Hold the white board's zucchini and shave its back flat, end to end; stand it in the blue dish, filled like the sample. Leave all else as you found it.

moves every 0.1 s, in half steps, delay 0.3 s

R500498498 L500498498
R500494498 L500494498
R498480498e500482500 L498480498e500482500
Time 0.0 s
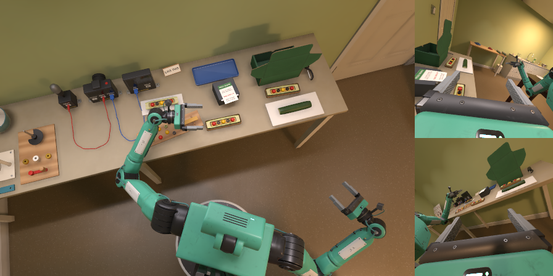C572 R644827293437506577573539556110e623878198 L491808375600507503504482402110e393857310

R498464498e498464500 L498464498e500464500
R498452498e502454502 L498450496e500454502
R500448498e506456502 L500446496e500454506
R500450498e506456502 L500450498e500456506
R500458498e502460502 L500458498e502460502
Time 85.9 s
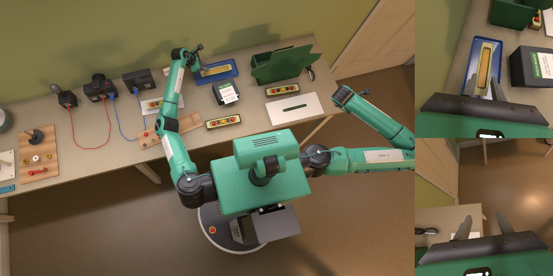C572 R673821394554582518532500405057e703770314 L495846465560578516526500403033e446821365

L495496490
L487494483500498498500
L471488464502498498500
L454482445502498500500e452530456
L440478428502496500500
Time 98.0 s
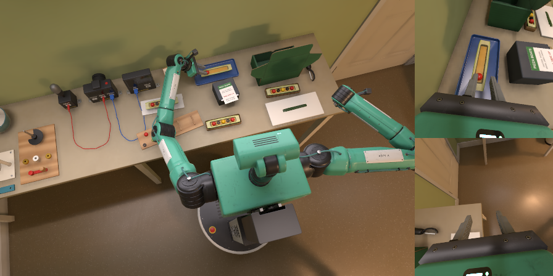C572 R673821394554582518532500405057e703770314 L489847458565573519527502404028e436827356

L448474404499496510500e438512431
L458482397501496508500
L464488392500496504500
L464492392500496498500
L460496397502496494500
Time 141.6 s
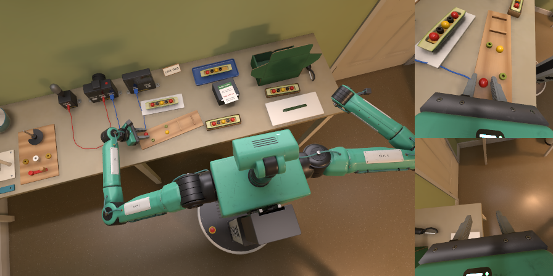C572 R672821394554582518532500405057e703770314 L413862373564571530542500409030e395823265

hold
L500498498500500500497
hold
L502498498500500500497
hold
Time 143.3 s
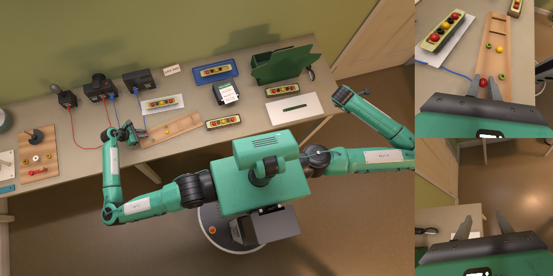C572 R672821394554582518532500405057e703770314 L413860372564571530542500409020e395822264

L537450535504506502500
L552456552504508502500
L563458565504510502500
L570458571506512502500
L572460571504512504500e520534601
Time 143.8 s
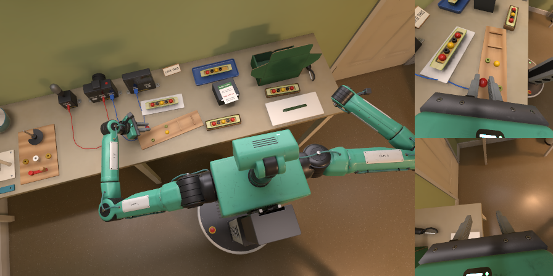C572 R672821394554582518532500405057e703770314 L421846380565571528538502407020e393820273

L576466570502512504500
L578474570502510504500
L579482568498510506500
L581490566496510506500
L581500568494508506500
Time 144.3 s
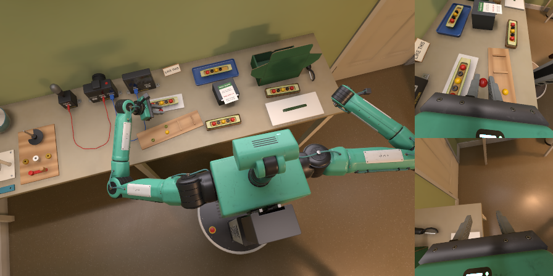C572 R672821394554582518532500405057e703770314 L441837401565572523527506404020e398828300

L578510570492506505500
L572508577494502502500
L569504583498500498500e563504593
L563496587500500494500
L561492590503500492500
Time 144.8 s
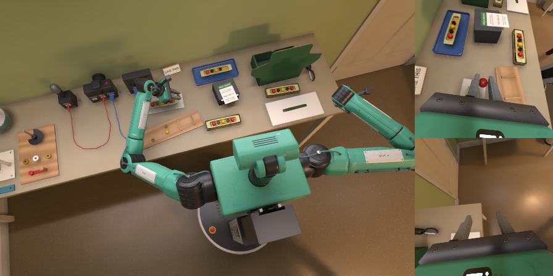C572 R672821394554582518532500405057e703770314 L463838421563577513520501402020e410829328

L559488592505498492500
L561488592507498489500
L565492587507496489500
L570502581505496492500
L576512572506496496500
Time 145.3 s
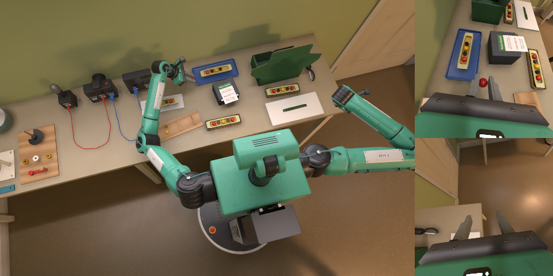C572 R673821394554582518532500405057e703770314 L481836446568572515520501402020e428826351

L581522564504496498500
L584536552500496498500e581492542
L585548540498496500500e581496536
L579554530496496502500e572496528
L568552521496496504500e564494523
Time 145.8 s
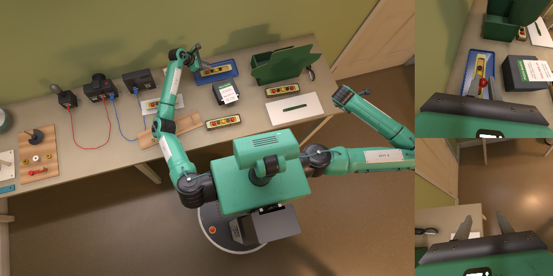C572 R673821394554582518532500405057e703769314 L503841465571569517522502402020e448821366

L545538513498496502500
L524522504498498502500
L508510499
hold
hold
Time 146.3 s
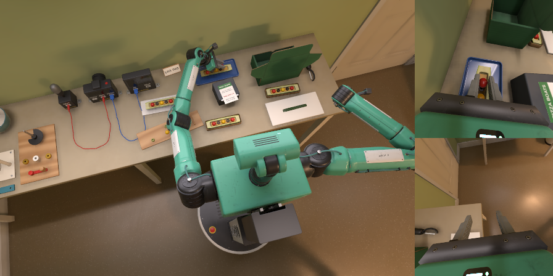C572 R673822394554582518532500405057e703770314 L519853471568571517524499403020e462820371

hold
hold
hold
L496498496
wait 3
L502502498
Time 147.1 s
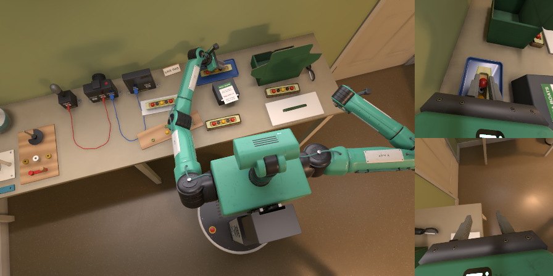C572 R673822394554582518532500405057e703770314 L519853471568571517524499403020e462820371

L506510498502498500500
L512518499
L512522501
L508514499500500498500
L504504498
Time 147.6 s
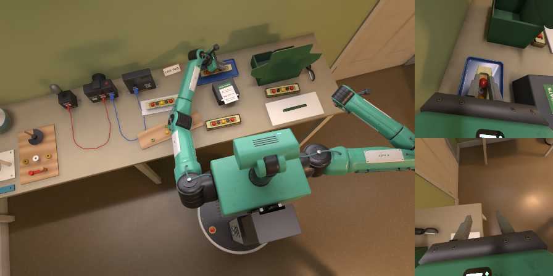C572 R673821394554582518532500405057e703770314 L521856471568571518525500403020e463821370

hold
hold
hold
L500498498502500500512
hold
L498498496
